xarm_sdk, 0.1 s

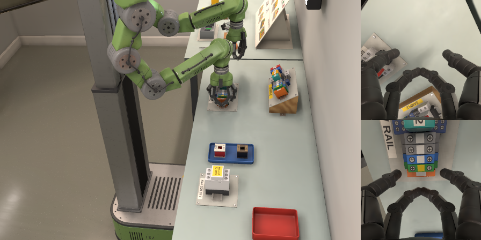R 356 -33 45, 0 0 -100, 100 1 0, 63, tips 18 -40 147, 18 40 147, -18 4 146, -18 -5 146. L 399 245 105, -1 -1 -100, 65 76 -1, 70, tips 19 43 146, 18 -43 146, -18 -5 146, -18 4 145. Base. Camera 487 -1551 1142, -16 77 -62, 99 15 -7
right.set_servo_cartesian([355.7, -32.7, 45.0, 179.8, -0.1, 90.5])
right.set_gripper_position(427)
right.move_thumb(18.4, -39.5, 147.0)
right.move_index(18.4, 39.9, 146.8)
right.move_middle(-18.4, 4.5, 146.4)
right.move_ring(-18.4, -4.6, 146.4)
left.set_servo_cartesian([399.4, 245.0, 105.4, -179.4, 0.1, 139.1])
left.set_gripper_position(475)
left.move_thumb(18.7, 43.3, 146.3)
left.move_index(18.4, -43.2, 146.3)
left.move_middle(-18.4, -4.9, 145.9)
left.move_ring(-18.4, 4.2, 145.3)
base.move(0.0, 0.0, 0.0)

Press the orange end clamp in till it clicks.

right.set_servo_cartesian([356.3, -29.4, 57.5, 179.8, -0.1, 90.5])
right.move_thumb(18.4, -39.8, 147.2)
right.move_index(18.4, 39.7, 147.0)
right.move_middle(-18.4, -37.2, 113.6)
right.move_ring(-18.4, 36.0, 114.2)
left.set_servo_cartesian([399.4, 245.5, 105.6, -179.5, 0.1, 139.3])
left.move_thumb(18.8, 43.1, 146.3)
left.move_index(18.4, -43.6, 146.7)
left.move_middle(-18.4, 34.8, 115.1)
left.move_ring(-18.4, -35.3, 114.8)
